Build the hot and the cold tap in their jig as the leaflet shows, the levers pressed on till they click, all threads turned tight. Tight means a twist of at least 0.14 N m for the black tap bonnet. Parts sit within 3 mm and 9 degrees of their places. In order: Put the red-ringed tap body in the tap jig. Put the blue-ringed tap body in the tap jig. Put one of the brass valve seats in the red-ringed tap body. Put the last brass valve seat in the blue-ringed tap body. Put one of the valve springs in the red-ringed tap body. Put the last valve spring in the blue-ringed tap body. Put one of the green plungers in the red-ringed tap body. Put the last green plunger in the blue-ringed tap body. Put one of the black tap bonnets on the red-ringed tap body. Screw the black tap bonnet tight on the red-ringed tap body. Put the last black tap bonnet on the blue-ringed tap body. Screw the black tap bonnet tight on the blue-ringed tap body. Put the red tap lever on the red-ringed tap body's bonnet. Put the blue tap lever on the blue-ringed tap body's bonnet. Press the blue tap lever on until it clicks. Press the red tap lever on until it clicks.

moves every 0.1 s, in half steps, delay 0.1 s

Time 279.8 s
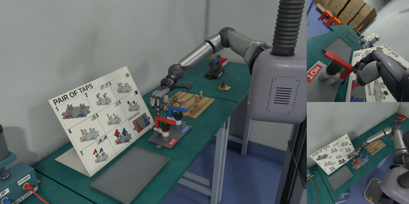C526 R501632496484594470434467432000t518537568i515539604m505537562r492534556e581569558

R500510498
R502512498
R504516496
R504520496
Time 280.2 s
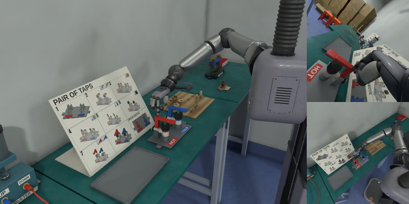C526 R500633497483594470434466432000t518537568i515540604m505537562r492534556e581570558

R502524496i500501500
R502526498i500501500
R504528496
R504532496i500501500
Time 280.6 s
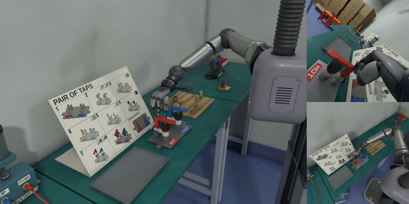C526 R501633497482594469435466433000t518537568i514540604m505537562r492534556e581571558

R504536496
R504540496
R506544494
R506548494
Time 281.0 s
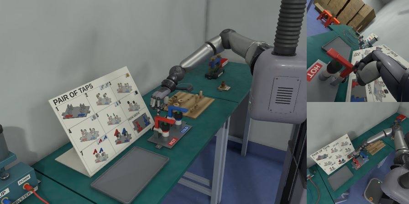C526 R501633497481593469435465433000t518537568i514540604m505537562r492534556e582571558

R494502498500500498500i500501500
hold
hold
Ri500501500
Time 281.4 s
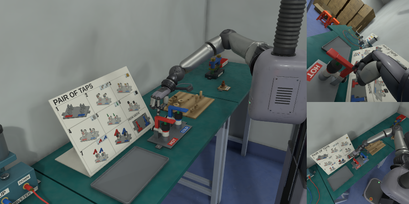C526 R500633497482593469434465433000t518537568i515539604m505537562r492534556e582572558

hold
hold
Ri499504501
R500490498t500501500i499505501
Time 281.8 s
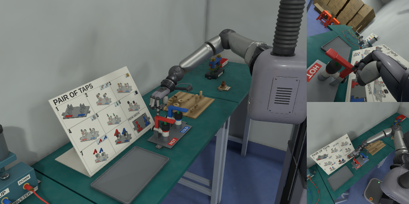C526 R500633497482593469434465433000t518536568i515538604m505537562r492534556e582571558

R500468498
R502446502i499503501
R511432509i500501500
R519436519504502498500i500502501
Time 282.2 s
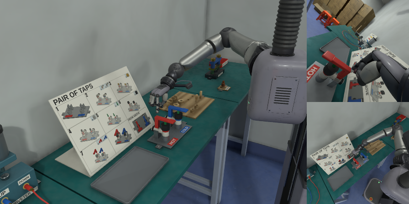C526 R500629497482593469434465433000t518537568i515539604m505537562r492534556e583569558

R526448526512506493500i500501500
R537458539521510486500
R552458560527514482500
R563456576531516478500e579496504
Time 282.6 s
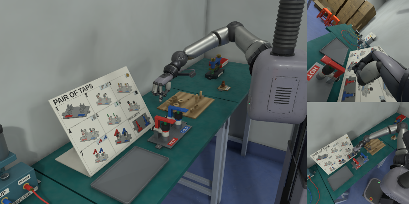C526 R504619502484596475431471433000t518537568i515539604m505537562r492534556e590562559

R568456579531516478500i500501501e581530508
R561462570529514480500e567552509
R548472555523512484500e542552505
R531482538515508489500e524536502
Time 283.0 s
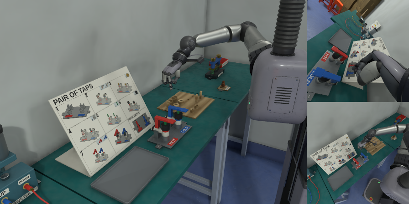C526 R516611517495600494423492437000t518537568i515539604m505537562r492534556e604565560

R515490519e512520501
R504496506
hold
hold
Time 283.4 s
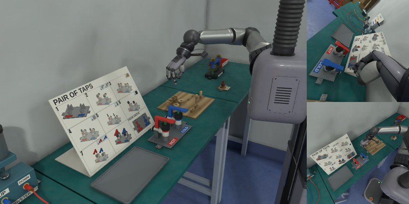C526 R520609522500600500420500440000t518537568i515540604m505537562r492534556e608570560

hold
Rt500500502i499503501m500500501
Rt499498515i499515504m500500510r500499504
Rt497484532i500532504m499510528r499501521
Rt496464534i502538500m498535539r498523542
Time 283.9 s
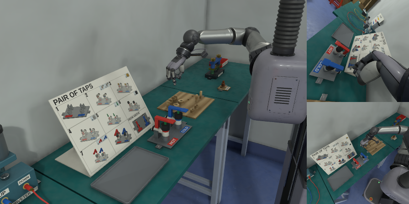C526 R520609522500600500420500439000t517537575i514548607m505536568r492533558e608570560

Rt496455522i504536497m499547533r497546542
Rt498467507m499543516r499554525
Rt499481499r500535507
Rm500511499r500519499
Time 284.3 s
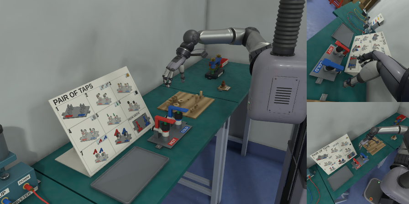C526 R520609522500600500420500439078t513494605i517585605m503583606r489578604e607570560

hold
hold
hold
hold
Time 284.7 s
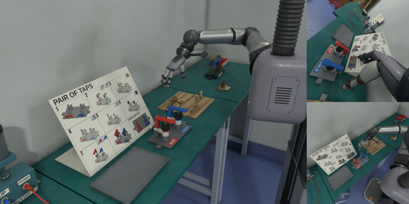C526 R520609522500600500420500439081t513490603i518588605m503589605r489590603e607570560

hold
hold
hold
hold
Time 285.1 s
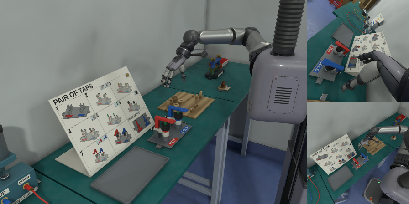C526 R520609522500600500420500439081t513490603i518588605m503589605r489590602e608570560

hold
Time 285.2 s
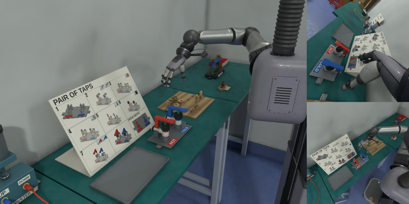C526 R520609522500600500420500439081t513490603i518588605m503589605r489590602e608570560

hold
hold
hold
hold
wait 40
done
